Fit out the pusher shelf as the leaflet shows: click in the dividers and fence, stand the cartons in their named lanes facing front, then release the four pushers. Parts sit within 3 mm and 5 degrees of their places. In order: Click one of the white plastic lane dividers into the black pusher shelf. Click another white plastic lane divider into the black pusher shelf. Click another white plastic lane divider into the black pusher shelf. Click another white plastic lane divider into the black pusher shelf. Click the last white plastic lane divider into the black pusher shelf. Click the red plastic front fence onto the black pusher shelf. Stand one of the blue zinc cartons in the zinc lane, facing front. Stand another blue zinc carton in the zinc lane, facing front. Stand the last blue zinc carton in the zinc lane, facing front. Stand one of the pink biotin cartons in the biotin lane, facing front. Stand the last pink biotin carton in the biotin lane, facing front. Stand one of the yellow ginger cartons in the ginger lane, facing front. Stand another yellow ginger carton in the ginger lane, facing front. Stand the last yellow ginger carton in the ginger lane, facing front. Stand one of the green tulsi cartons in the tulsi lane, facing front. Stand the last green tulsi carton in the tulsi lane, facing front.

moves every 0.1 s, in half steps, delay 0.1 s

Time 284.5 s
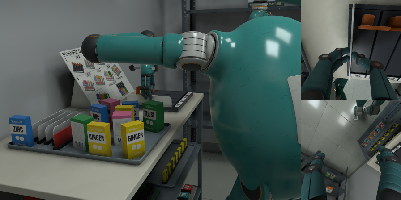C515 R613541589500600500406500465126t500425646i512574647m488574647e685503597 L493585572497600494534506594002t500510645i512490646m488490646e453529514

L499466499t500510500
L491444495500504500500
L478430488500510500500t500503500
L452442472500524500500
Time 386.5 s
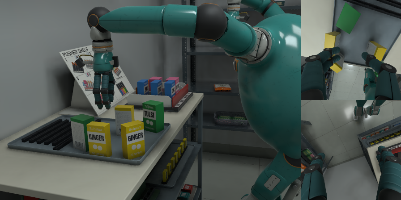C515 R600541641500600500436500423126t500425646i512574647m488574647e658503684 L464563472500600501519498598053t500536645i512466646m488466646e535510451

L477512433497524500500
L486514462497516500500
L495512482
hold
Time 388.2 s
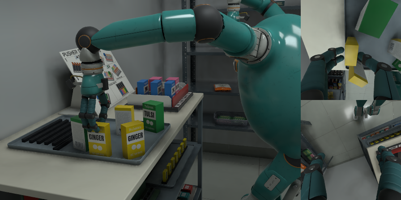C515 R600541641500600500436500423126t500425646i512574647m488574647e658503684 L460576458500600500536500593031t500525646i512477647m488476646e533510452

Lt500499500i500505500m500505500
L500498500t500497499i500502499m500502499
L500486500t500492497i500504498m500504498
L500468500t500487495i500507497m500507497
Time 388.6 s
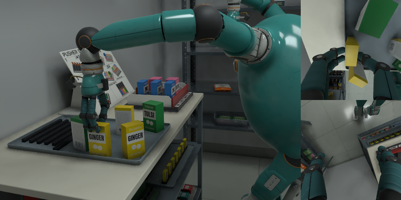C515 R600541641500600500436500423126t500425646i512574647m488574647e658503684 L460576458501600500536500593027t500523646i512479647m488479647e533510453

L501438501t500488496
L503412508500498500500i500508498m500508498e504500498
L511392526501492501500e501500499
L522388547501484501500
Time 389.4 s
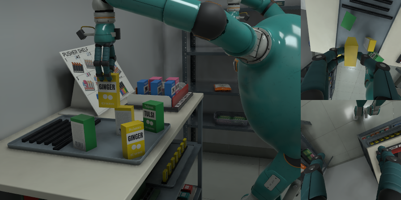C515 R600541641500600500436500423126t500425646i512574647m488574647e658503684 L467544474498600500519500598025t500521645i512479646m488479646e535508452

L560498625501462501500e483504509
L558502626501462501500
L558502626501462501500
L562502627501460501500
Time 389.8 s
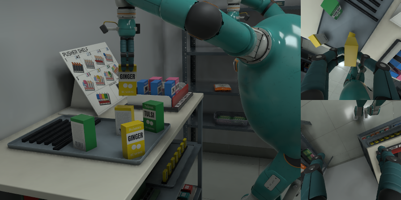C515 R600541641500600500436500423126t500425646i512574647m488574647e658503684 L481542504495600499487500599025t500521645i512479646m488479646e532508453

L562502627501460501500
L560502627501462501500
L560502625500462503500
L560502625499460501500
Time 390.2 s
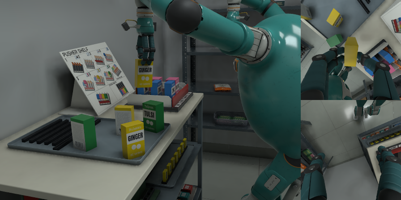C515 R600541641500600500436500423126t500425646i512574647m488574647e658503684 L493541532492600497459500591025t500521645i512479646m488479646e521505464

L558500623499460501500e438474606
L559500622500462500500
L561498623500460503500
L560500625499460501500
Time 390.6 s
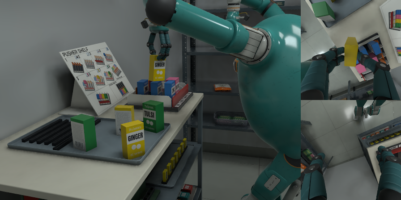C515 R600541641500600500436500423126t500425646i512574647m488574647e658503684 L506541559492599494435500576025t500521645i512479646m488479646e508500487

L559500622499462501500
L559502622499460501500e497476640
L556500619499462501500e513472634
L555500612499464501500e523480626
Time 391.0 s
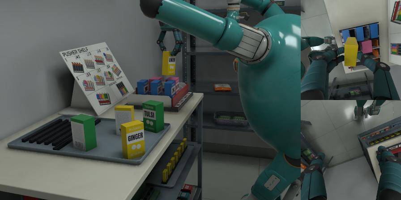C515 R600541641500600500436500423126t500425646i512574647m488574647e658503684 L517541582493599490417500556025t500521645i512479646m488479646e503495518

L547504594499470501500
L534508569499478501500
L517522540501486501500
L508540518
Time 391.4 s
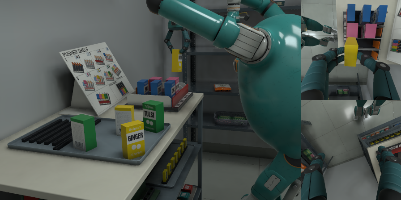C515 R600541642500600500436500423126t500425646i512574647m488574647e658503684 L527542604494599487406499535025t500521645i512479646m488479646e508492541

L503552506
L500558500
L500546500
L500528500
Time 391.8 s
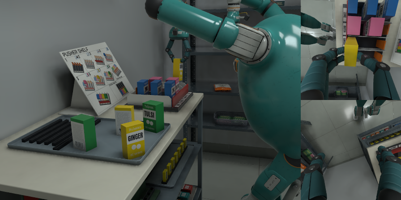C515 R600541641500600500436500423126t500425646i512574647m488574647e658503684 L528554606494599487406499534025t500521645i512479646m488479646e507496544

L501512499
hold
hold
L497504497500498497500
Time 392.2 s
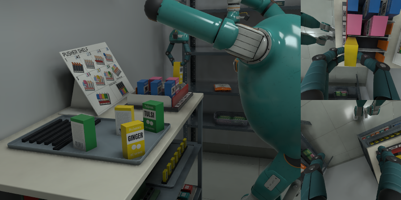C515 R600541641500600500436500423126t500425646i512574647m488574647e658503684 L528556606494599487406499534025t500521645i512479646m488479646e506498544

L497510494
L497514494500498497500
L497516497
L500514506
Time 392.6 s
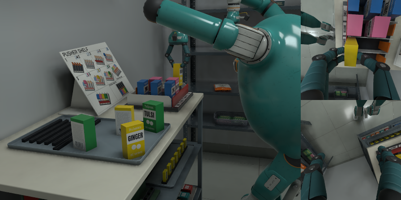C515 R600541641500600500436500423126t500425646i512574647m488574647e658503684 L527558605496599487406501533025t500521645i512479646m488479646e505499543

L505512510
L500524497508500497500
L494538483515500495500
L492546479517500494500
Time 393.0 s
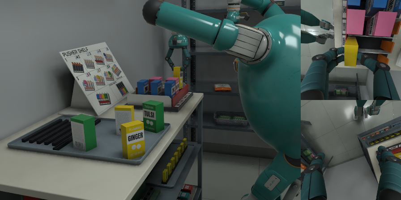C515 R600541642500600500436500423126t500425646i512574647m488574647e658503684 L527563605497600491406501533025t500521645i512479646m488479646e504501542

L495544485517500494500
L497532492
L500516497e497502489
Le501494499
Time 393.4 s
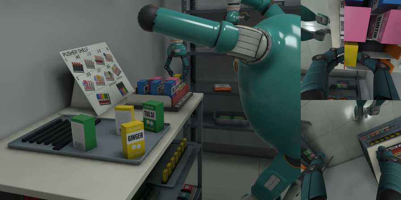C515 R600541641500600500436500423126t500425646i512574647m488574647e658503684 L526571602500600500406500533025t500521645i512479646m488479646e500506534

hold
L500502500
hold
Lt500493498i500507498m500506498
L500502500t500498499i500502499m500502499
L500504500t500501500i500499500m500499500
L500502500t500502500i500498500m500498500
L500500500t500503500i500497500m500497500
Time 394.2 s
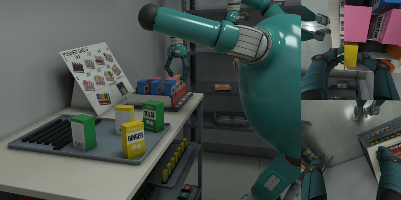C515 R600541641500600500436500423126t500425646i512574647m488574647e658503684 L526572602500600500406500533028t500523645i512478646m488478646e500506534

L500496500t500504500i500496500m500496500
L500488500t500510500i500490500m500490500
L500478500
L498466496
L492442482500502500500t500503500
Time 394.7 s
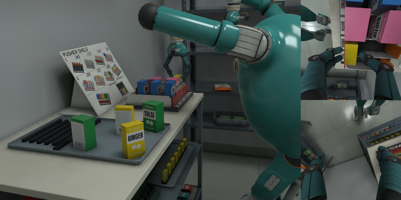C515 R600541641500600500436500423126t500425646i512574647m488574647e658503684 L526569602500600500406500533044t500531645i512470647m488470646e501505533

L487422461500506500500
L477426430500510500500
L470446402500512500500
L462470384500514500500
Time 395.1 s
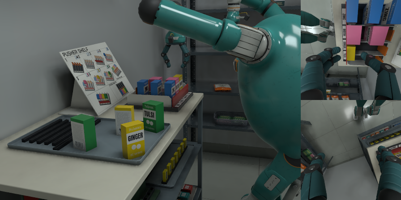C515 R600541642500600500436500423126t500425646i512574647m488574647e658503684 L524557596500600500407500536049t500534645i512467647m488467646e501499523

L460490374500516500500e518504365
L460498372500518500500
L460498369499518501500
L460500372497516500500
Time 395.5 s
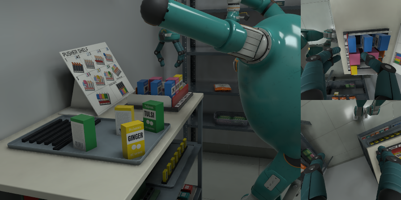C515 R600541641500600500436500423126t500425646i512574647m488574647e658503684 L515551567500600501412500548050t500534645i512467647m488467646e505500493

L459500370499516499500
L459500370499516499500
L460500372499518501500
L460500372499518501500e587522414
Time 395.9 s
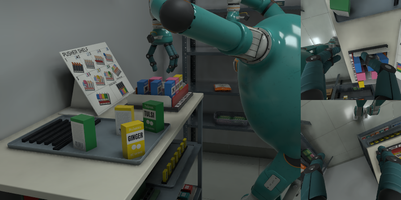C515 R600541641500600500436500423126t500425646i512574647m488574647e658503684 L507551538501600501419500558050t500534645i512467647m488467646e519505466

L459500370499516501500e584524428
L459500370499516501500e581524441
L460502369499518501500e573520456
L460502369499518501500e565518464
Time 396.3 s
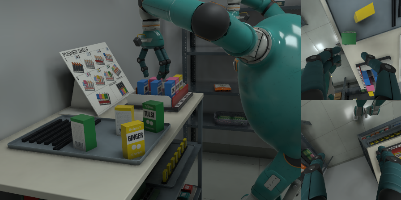C515 R600541641500600500436500423126t500425646i512574647m488574647e658503684 L499552509501600501426500568050t500534645i512467647m488467646e538510449

L459506370499518501500e558504475
L459524370499518501500e553494483
L459540373497516503500e541498488
L462550384497514503500e525506490
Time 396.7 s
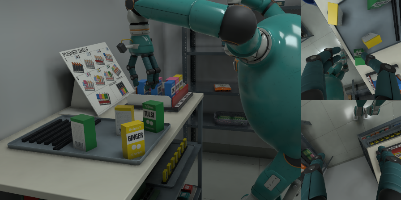C515 R600541641500600500436500423126t500425646i512574647m488574647e658503684 L491555481501600501436500577050t500534645i512467647m488467646e552511443

L467556400499514501500e513508495
L477546430497510500500e504506498
L485530460497506500500
L492512482
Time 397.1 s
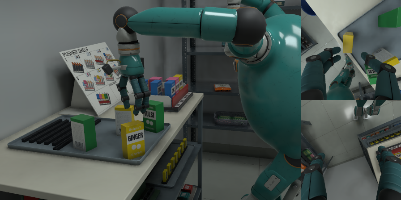C515 R600541641500600500436500423126t500425646i512574647m488574647e658503684 L485565460501600501443500582050t500534645i512467647m488467646e556513442

L497504494
L497500500499500501500
L499500501
Lt500496500i500504500m500504500
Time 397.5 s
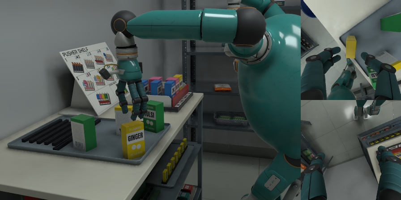C515 R600541641500600500436500423126t500425646i512574647m488574647e658503684 L484567457501600500444500583050t500534645i512467647m488467646e555513442

L501508501i500505500m500505500
L501518501500500503500t500495500
L501530499t500495500i500505500m500505500
L501536499t500496500i500505500m500505500
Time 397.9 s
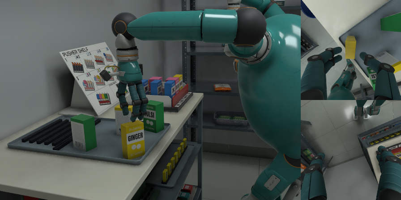C515 R600541641500600500436500423126t500425646i512574647m488574647e658503684 L484568457500600500444500583044t500531645i512470647m488470646e556513441

L500534500500498500500t500496500i500505500m500505500
L500524500t500496500i500505500m500505500e499508499
L500514500t500496500i500505500m500505500
Lt500496500i500505500m500505500
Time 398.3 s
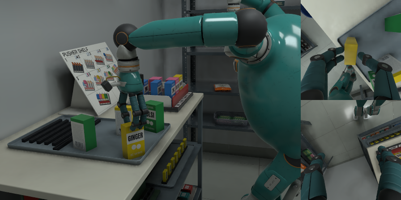C515 R600541641500600500436500423126t500425646i512574647m488574647e658503684 L484576457499600500444500583032t500525645i512476647m488476646e556514441

Lt500496500i500505500m500505500
L500496500t500498500i500501500m500501500
L500486500t500494498i500504499m500503499
L501468501t500490496i500507497m500506497
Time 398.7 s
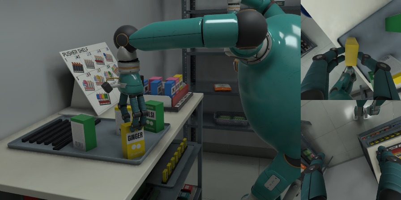C515 R600541641500600500436500423126t500425646i512574647m488574647e658503684 L484576457499600500444500583027t500523646i512479647m488479647e556514441

L502436510t500489496i500508497m500508497
L504408522500498500500t500489496i500509497m500509497e494490503
L508392551500494500500t500490497e486488506
L514388580499490501500e478472512
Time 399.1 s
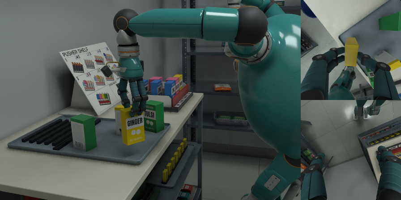C515 R600541641500600500436500423126t500425646i512574647m488574647e658503684 L485563459499600500443500582025t500522645i512480646m488479646e556512441

L521412608497488500500m500508498e473464518
L527438628499486501500
L528468636499484501500
L528488636500484500500
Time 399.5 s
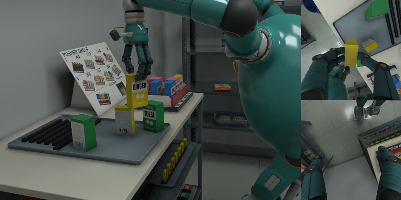C515 R600541641500600500436500423126t500425646i512574647m488574647e658503684 L488545477497600498437500578025t500522645i512480646m488480646e550506445

L528500636500484500500
L526502638499484501500
L528502639499484501500
L528502636499484501500
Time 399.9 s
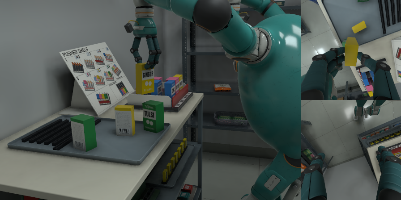C515 R600541641500600500436500423126t500425646i512574647m488574647e658503684 L493541506496600496428500570025t500522645i512480646m488480646e535503453

L529500637499484501500
L529500637499482501500e405502611
L528500636499482501500
L529498635499484501500
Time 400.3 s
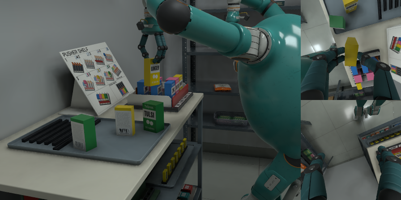C515 R600541641500600500436500423126t500425646i512574647m488574647e658503684 L499542540495600493420500559025t500522645i512480646m488480646e513505474

L530502636499484501500
L529500635499484501500e467488640
L529500635499484501500e486468637
L529500635497484503500e506456636
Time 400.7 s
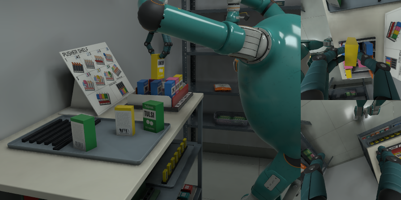C515 R600541641500600500436500423126t500425646i512574647m488574647e658503684 L505541570494599491413500549025t500522645i512480646m488480646e501503504

L527500630497484503500e519462631
L526504626499484501500e523482626
L520504605499488501500
L515508579499492501500
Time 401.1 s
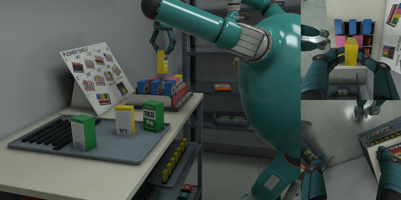C515 R600541641500600500436500423126t500425646i512574647m488574647e658503684 L511541595494599487408500539025t500522645i512480646m488480646e504496534

L509520546501494501500
L504540522
L500554506
L499558501
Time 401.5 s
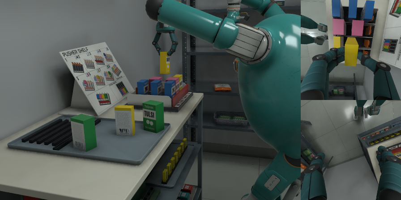C515 R600541641500600500436500423126t500425646i512574647m488574647e658503684 L513546610494599486406499534025t500522645i512480646m488480646e507498546

L500546500
L500528500
L501512499
L501504499
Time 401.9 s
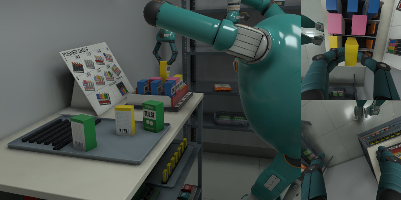C515 R600541641500600500436500423126t500425646i512574647m488574647e658503684 L513556611494599487406499534025t500522645i512480646m488480646e505503546

hold
hold
L497504497
L497508494
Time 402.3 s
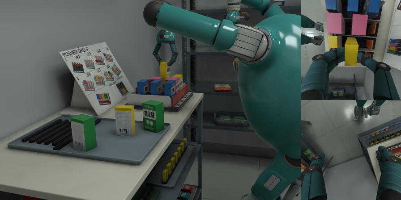C515 R600541641500600500436500423126t500425646i512574647m488574647e658503684 L513556611494599487406499534025t500522645i512480646m488480646e505503546

L497514494
L500516497
L503512506
L503510511
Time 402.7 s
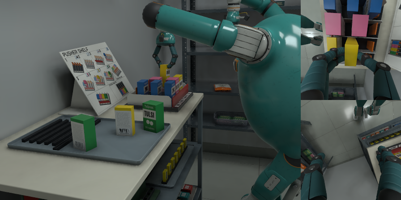C515 R600541641500600500436500423126t500425646i512574647m488574647e658503684 L513559610494599487406499534025t500522645i512480646m488480646e504504545

L499524499507500498500
L492540482515500495500
L490546478518500492500
L495542485517500494500
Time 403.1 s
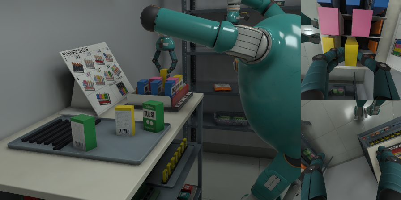C515 R600541641500600500436500423126t500425646i512574647m488574647e658503684 L512566609496600494406499534025t500522645i512480646m488480646e502507541

L498530493
L500518497
L500508500
hold
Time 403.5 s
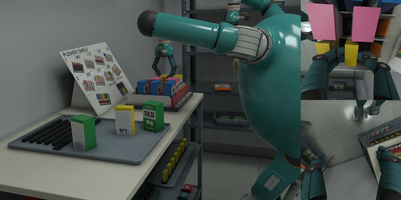C515 R600541641500600500436500423126t500425646i512574647m488574647e658503684 L512571607498600499406499534025t500522645i512480646m488480646e499511535

hold
Lt500495499i500504499m500504499
L500504500t500501500i500501500m500501500
Lt500502500i500498500m500498500
L500502500t500503500i500497500m500497500
L500496500t500503500i500496500m500496500
L500488500t500508500i500491500m500492500
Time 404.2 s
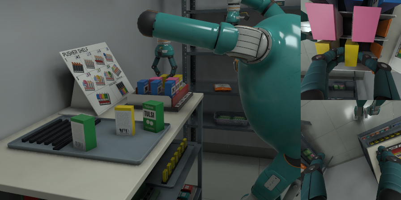C515 R600541641500600500436500423126t500425646i512574647m488574647e658503684 L512572607498600499406499534029t500524645i512478646m488478646e499511535

L500478500t500508500i500490500m500490500
L499470499t500507500e504482496
L495458493500502500500e505474491
L493452480500508500500
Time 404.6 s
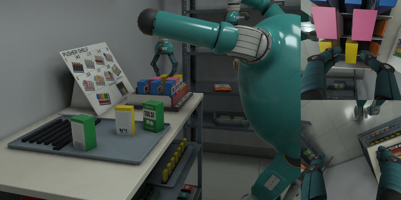C515 R600541641500600500436500423126t500425646i512574647m488574647e658503684 L512567607498600499406499534046t500532645i512469647m488469646e500509535

L485468457500518500500
L474486430500528500500
L463496401500538500500
L455498383501546499500
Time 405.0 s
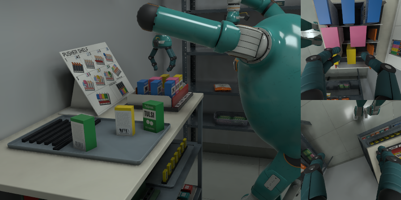C515 R600541642500600500436500423126t500425646i512574647m488574647e658503684 L509560598498600500411499545050t500534645i512467647m488467646e499506525

L455500375500548497500
L453500373499550499500
L455500375499550501500
L453500373499552501500
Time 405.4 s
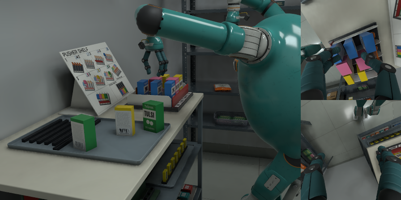C515 R600541641500600500436500423126t500425646i512574647m488574647e658503684 L499560572499600500432499574050t500534645i512467647m488467646e501507498

L453500373500552500500
L453500373499550499500
L453500373499550499500
L453500373500552500500
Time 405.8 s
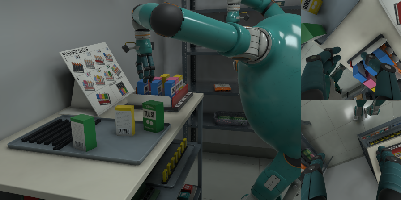C515 R600541641500600500436500423126t500425646i512574647m488574647e658503684 L489560543499600500464499593050t500534645i512467647m488467646e512507473

L453500373500552500500
L456504376499550501500e558500448
L459514387499546501500
L464526405497540500500
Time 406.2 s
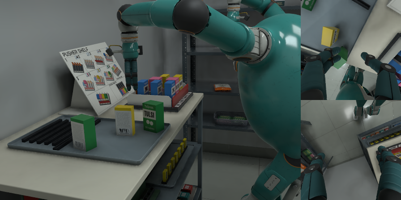C515 R600541641500600500436500423126t500425646i512574647m488574647e658503684 L480561516499600500501500600050t500534645i512467647m488467646e527505459

L476526432497528500500
L487522458500516500500
L492514482500508500500
L497504494
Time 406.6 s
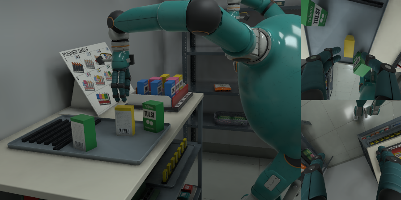C515 R600541641500600500436500423126t500425646i512574647m488574647e658503684 L474566500500600500523500597050t500534645i512467647m488467646e532505454

hold
hold
L501508501t500496500i500504500m500504500
L503520500i500505500m500505500
